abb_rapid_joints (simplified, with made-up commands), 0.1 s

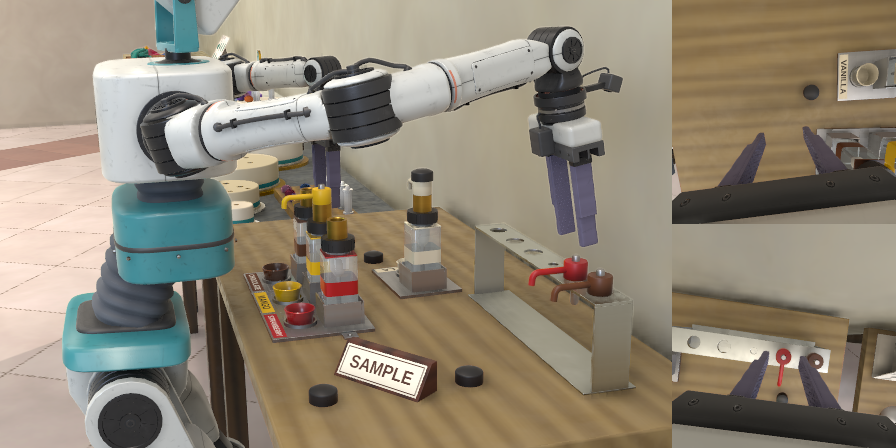R joints 106 50 -96 68 -85 90 -162, 587 -392 1020, 17 0 -99, 0 -100 -1, 55. L joints 93 64 -86 124 94 -95 -112, 370 259 943, 1 0 -100, 12 -99 0, 69. Torso joints 341. Base. Camera -25 -1520 1364, 22 94 -25, 97 -23 -3
T_ROB_R: MoveAbsJ [106.2,50.2,-96.4,68.5,-85.4,89.9,-161.7], v10, fine, tool0;
T_ROB_R: g_MoveTo 54.5;
T_ROB_L: MoveAbsJ [92.6,63.5,-85.7,124.1,94.4,-94.9,-112.3], v10, fine, tool0;
T_ROB_L: g_MoveTo 68.7;
Set_torso [341.3];
Set_base [0.0,0.0,0.0];

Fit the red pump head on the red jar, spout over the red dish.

T_ROB_R: MoveAbsJ [106.6,50.7,-100.1,69.7,-84.1,86.8,-161.2], v150, fine, tool0;
T_ROB_L: MoveAbsJ [92.8,63.5,-85.6,124.1,94.5,-95.0,-112.3], v10, fine, tool0;
Set_torso [340.4];
Set_base [-0.1,0.0,0.0];
